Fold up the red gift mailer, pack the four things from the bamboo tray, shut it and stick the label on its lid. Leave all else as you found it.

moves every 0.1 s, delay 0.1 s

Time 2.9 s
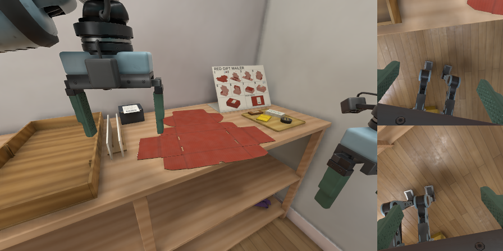C526 R571557293500600500599500511110e628498240 L471532308499600500599501511110e412503267 E494526

hold
R500497500 L500497500e500503503
R500491499e498489497 L500490499e501507509
R500483499e497480495 L500482499e503504511
R500476500501500500500e496475495 L500477499e505498509
R500473500e496474495 L500474499501500500500e506488503
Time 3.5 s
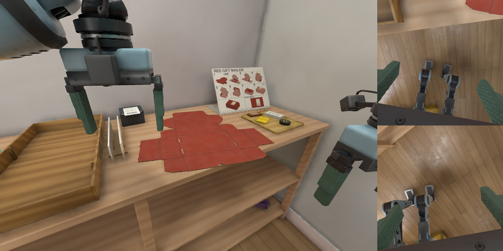C526 R571556294500600501599500511110e627497240 L471531309499600500599501511110e413510272 E494526

R500477500e497477497 L500477500e504483499
R500480500e497478498 L500479500e503480498
R500481500e497478498 L500481501e503480497
R500481500e498479499 L500482501e502480497
R500481500e498479499 L500481500e502480498
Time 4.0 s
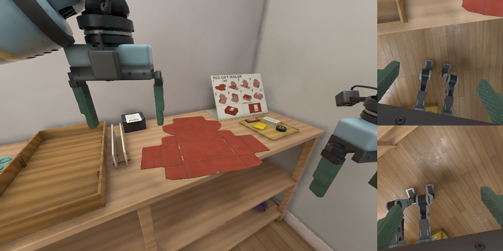C526 R571555297500600501599500511110e625496241 L471530312499600501599501511110e414511274 E494526

R500484501e498479500 L500484501499500500500e501482498
R500491501499500500500e498484502 L500492501e500488499
hold
hold
hold
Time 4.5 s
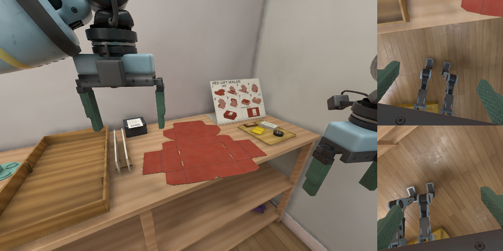C526 R571558299500600500599500511110e624496243 L471533314499600500599501511110e415512275 E494526

L500498500
hold
B500499500
B502497502
R500500500 B504494504
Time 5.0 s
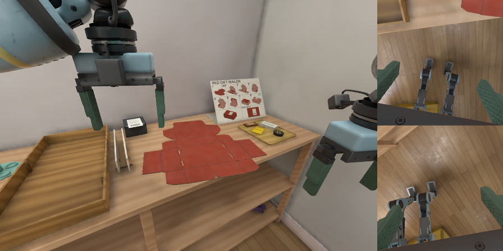C526 R571557299500600500599500511110e624496244 L471532314499600500599501511110e415512276 E494526

B506490505
B509486507
B511483509
B513480511
B514477512
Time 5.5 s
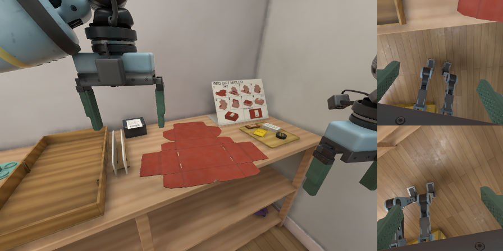C526 R571557299500600500599500511110e623496242 L471532314499600500599501511110e414512275 E494526

B516475514
B518472515
B519470516
B520468517
B522466519
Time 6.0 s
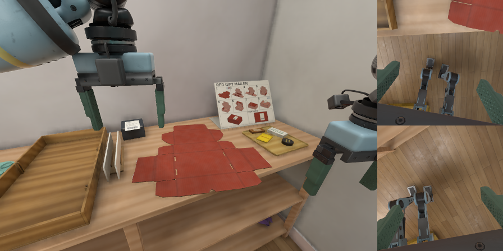C526 R571557299500600500599500511110e623496241 L471532314499600500599501511110e413512275 E494526

B523464520
B524463520
B524462520
B525462521
B525461522
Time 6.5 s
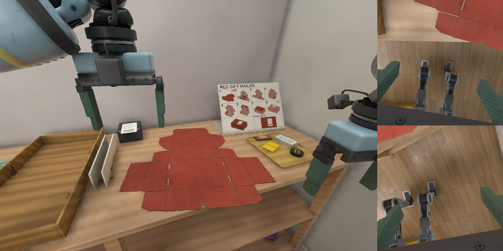C526 R571557299500600500599500511110e622496241 L471532314499600500599501511110e413512274 E494526

B525461521
B525461521
B525461521
B524462520
B523464519
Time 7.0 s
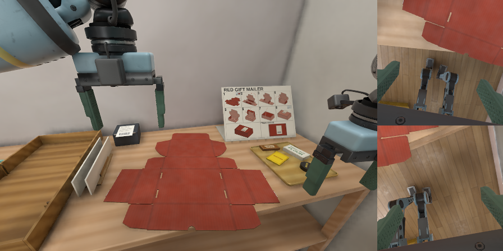C526 R571557299500600500599500511110e624496243 L471532314499600500599501511110e414512275 E494526

B522466519
B521467519
B520469517
B519471515
B517474514
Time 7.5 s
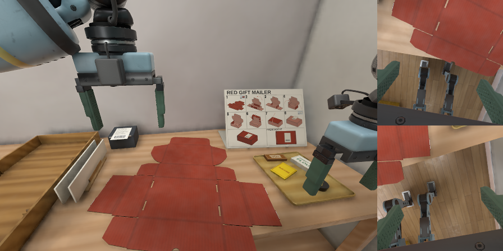C526 R571557299500600500599500511110e623496241 L471532314499600500599501511110e413512274 E494526

B515476513
B513479512
B511482510
B509485508
B507488506
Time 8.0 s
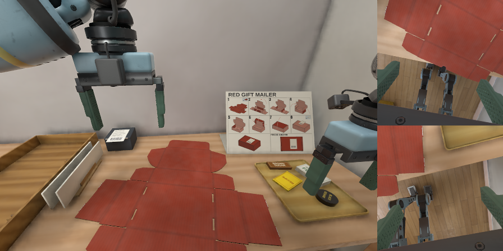C526 R571557299500600500599500511110e624496243 L471532314499600500599501511110e414512275 E494526

B505492504
B503496502
hold
hold
hold
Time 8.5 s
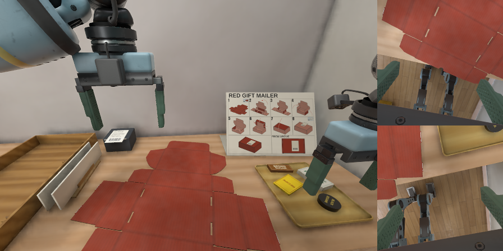C526 R571557299500600500599500511110e624496243 L471532314499600500599501511110e415512275 E494526

hold
hold
E502505
E510524
E519547
E525562
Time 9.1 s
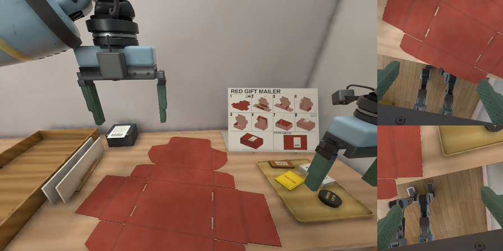C529 R572556298500600500600500509110e624494241 L472531315499600500600501509110e416511277 E496529

E522554
hold
hold
hold
hold
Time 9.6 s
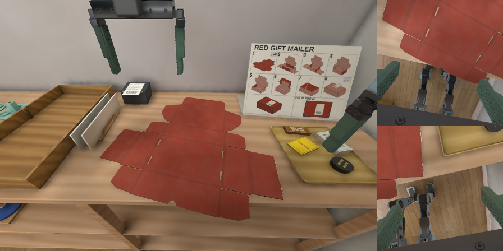C541 R578551293500600500600500500110e625490232 L480526319499600500600501500110e420506287 E501541

hold
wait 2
L489520517500500500460e489500497
L478539534500500500460e482506498
L472548542500500500460e483516503
L473547542500500499460e488522507
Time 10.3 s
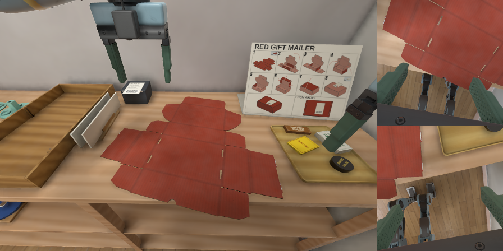C541 R578551293500600500600500500110e625490232 L473539330499600500600501500073e415509287 E501541

L474547541500500500460
L474547541501500500460
L474547541501500500460
L474547541501500500470
L475547539
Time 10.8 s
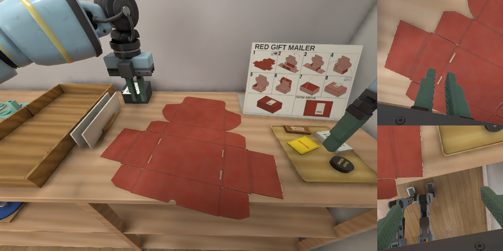C541 R578551293500600500600500500110e625490232 L460562350500600499600500500008e413520290 E501541

L476549537
L484554526
L492555514
L498536505
L500512501
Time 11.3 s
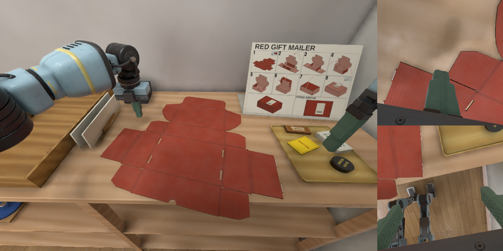C541 R578551293500600500600500500110e625490232 L451590363499600499600501499000e417535295 E501541

hold
hold
hold
R501500500
R502499500
R505498500501501501500
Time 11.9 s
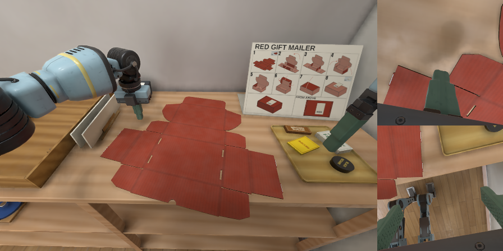C541 R579551293500600500600500500110e625490232 L451591364500600500600500499000e417537295 E501541

R507497500502502501500
R510496499502502502500
R512496499502502502500e507505488
R514495499503503503500e508506485
R515495498503503503500e510509485
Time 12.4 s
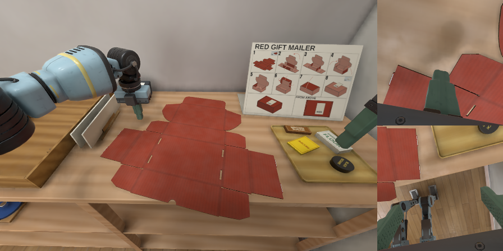C541 R583549293497600503600504497110e628492228 L451591364500600500600500499000e417537295 E501541

R517495497503503503500e512513484
R518495497504503504500e512515483
R519496497504503505500e513518483
R519497497504503505500e513520484
R518499497504503506500e513522485
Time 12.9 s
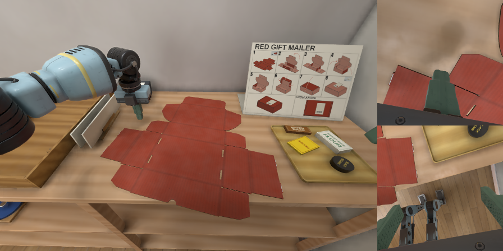C541 R593547291489599511599512492110e635500219 L451591364500600500600500499000e417537295 E501541

R517500497504502506500e513525486
R515502498504501506500e513528489
R513503499504500507500e513530492
R511504500504499507500e512531494
R508506501504498507500e510532498
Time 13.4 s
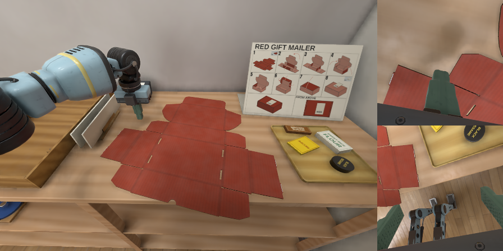C541 R601548291476595519596526492110e643518212 L451591364500600500600500499000e417537295 E501541

R503507503504497508500e509534502
R500507505504495507500e508535507
R496507507504494507500e506534512
R492507509504493506500e504531517
R488505511504491505500e502530521
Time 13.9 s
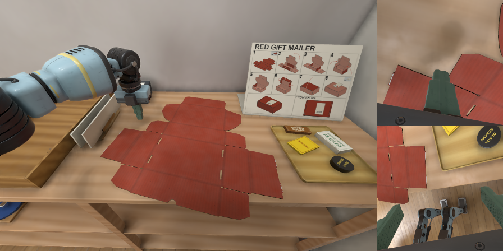C541 R601551293462590523592539502110e647532214 L451591364500600500600500499000e417537295 E501541

R484504513504490504500e501528526
R481503514503490504500e498524529 Le500498500
R478501516503490503500e496519532
R475500517502490502500e493515536
R473500517500491501500e491511537
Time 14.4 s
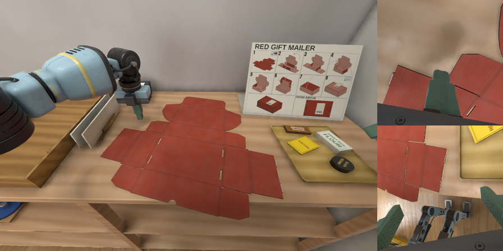C541 R589552301451585520587544523110e645547233 L451591363499600500600501499000e417536295 E501541

R472501518498493500500e489505537
R471502518496495499500e487501538
R470503518495497497500e485497538
R470504517493500495500e483493537
R472503515492501494500e482489534
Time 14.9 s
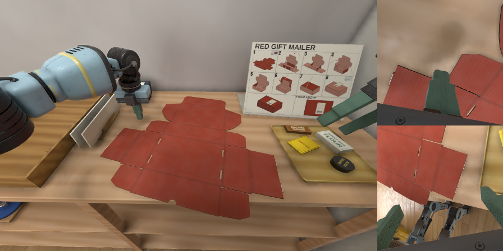C541 R575553310453588510586543527110e639548249 L451590363499600500600501499000e417536295 E501541

R475504514493502493500e482486530
R477504513493504492500e482484527
R479503512494505491500e481481525
R481502511495504489500e480482524
R484500510496504489500e481480521
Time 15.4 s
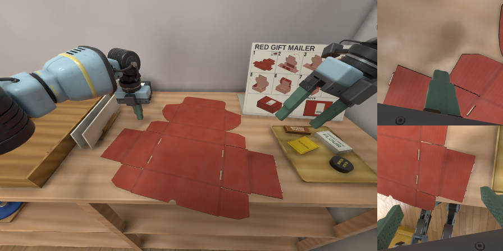C541 R561556317469595500594530516110e627539269 L451591364500600500600500499000e417537295 E501541

R487501509497505490500e482482517
R489498508499505490500e483481513
R491498507499505490500e484479511
R493499506499505490500e486484509
R494497505500505492500e488485507
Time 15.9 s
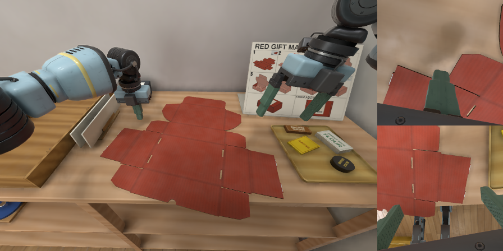C541 R556555321488599498599512506110e618528276 L451590363499600500600501499000e417536295 E501541

R496499504501504493500e489487506
R498498504501503493500e491489504
R498499503500503495500e492489503
R498498503500503496500
hold
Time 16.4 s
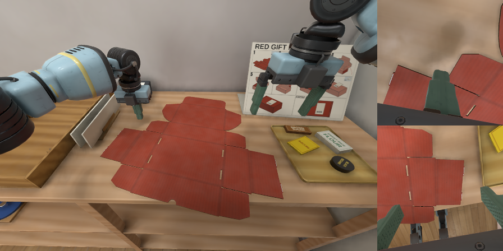C541 R554554323498600499600502500110e613523278 L451591364500600500600500499000e417537295 E501541

hold
R500500500
hold
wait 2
R501521508501500500460e501499499 L501515501500500499500
R503543515501500499460e502508501 L502528501
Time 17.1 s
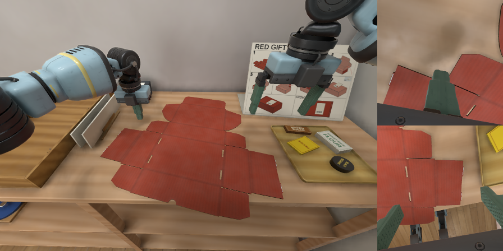C541 R554555324499600500600501499110e612522278 L451591364500600500600500499000e417537295 E501541

R505553518500500499460e501519505 L502523501
R504553518500500500460e500522506 L501507501
R504552517500500501460
R504551517500500500460
R504551518501500500460
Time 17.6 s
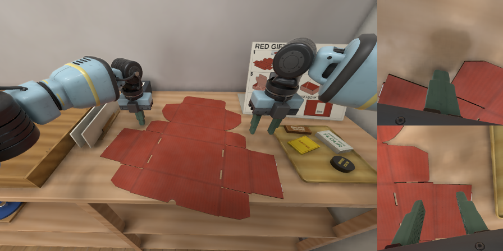C541 R556582333500600499600500499039e613530280 L451598364500600500600500499000e417540295 E501541

R504549517501500500469 L500501500
R502534510 L501504500
R500518503 L500508500
R500510500 L500510500
R500509500 L500509500
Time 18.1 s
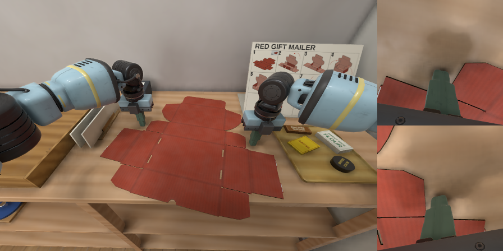C541 R557601338500600500600500499000e611541283 L452600364500600500600500499000e417541295 E501541

R500505500 L500506500
hold
hold
R495503501 L506504499
R491501501 L511502497
R489501501 L512501497
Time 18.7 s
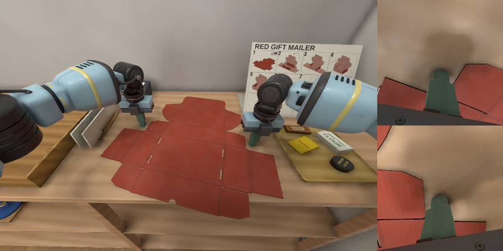C541 R556602339501600500600499499000e610541284 L453601364500600500600500500000e418542295 E501541

R492501502 L507501497
R495501504 L501501494
R495501508 L497501489
R494501512 L495501484
R493501514 L494501482
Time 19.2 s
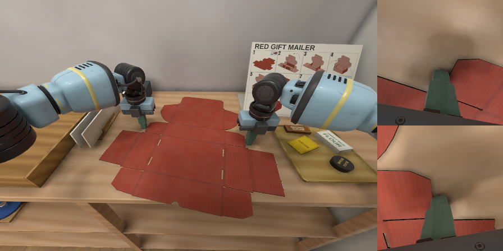C541 R554602341501600500600499499000e607542285 L453601359500600501600500499000e412541294 E501541

R492501514 L493501480
R492501513 L494501479
R492501511 L495501481
R493501509 L497501485
R494501506 L499501491
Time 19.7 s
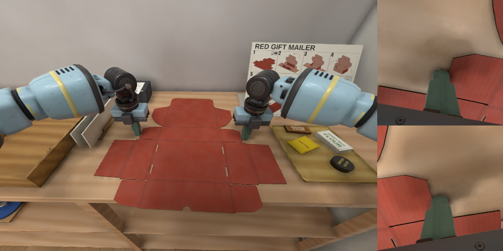C541 R552602347501600500600499499000e601542288 L449601350500600501600500499000e402540290 E501541

R495500503
L502500499
R496498501 L503498499499501499500
R496495501 L503495499e502495501
R495491500 L504491500e502491500
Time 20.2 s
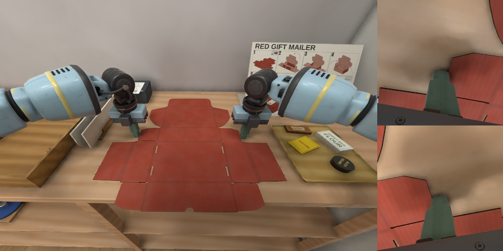C541 R551601348501600500600499499000e601542289 L449600349500600500600500499000e401540289 E501541

R493486499 L506487500e503493501
R491483499 L508484500e503495501
R489482500 L511483499e505493502
R488484500 L512485499
R494499500 L506499499
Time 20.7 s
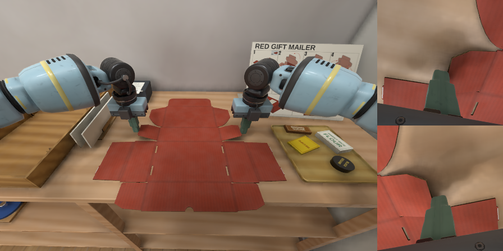C541 R549594348502600501600498499000e600539289 L451593349499600500600501499000e402536289 E501541

R502515500 L498515500
R507517500 L492518500
R507510500 L492511500
R506508499 L494509500
R503511499 L497512500
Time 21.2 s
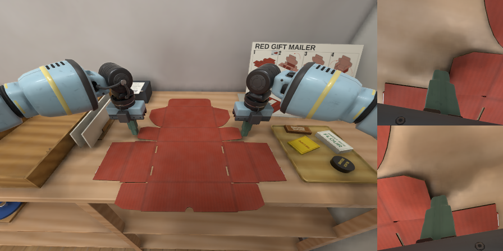C541 R552598348501600501600499500000e601541288 L448598349500600500600500499000e401538289 E501541

R501509500 L499510500
hold
L500500500
R500500500
L501500500
R496500501 L504500499500499500500
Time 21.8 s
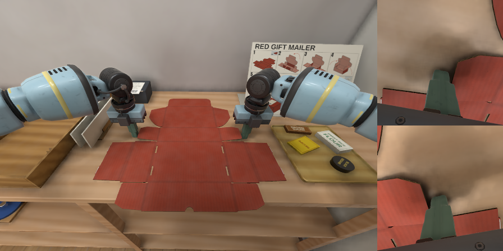C541 R552601348500600501600500499000e602543288 L448601349501600500600499499000e400540289 E501541

R492500502 L508500498
R493498502 L507498499
R495494501500499500500e496495502 L505494500
R493488500e497492501 L507488500
R491483500e495490502 L509483500
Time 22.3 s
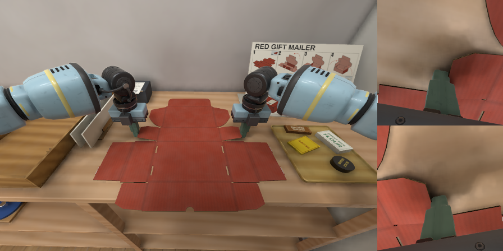C541 R550599348501600500600499500000e600541289 L450598348500600500600500500000e401539289 E501541

R488479500e492487503 L512479499
R484477500e490489504 L516477499
R478480500e486490505 L522480500
R473486500 L526486500
R469493500 L531493500
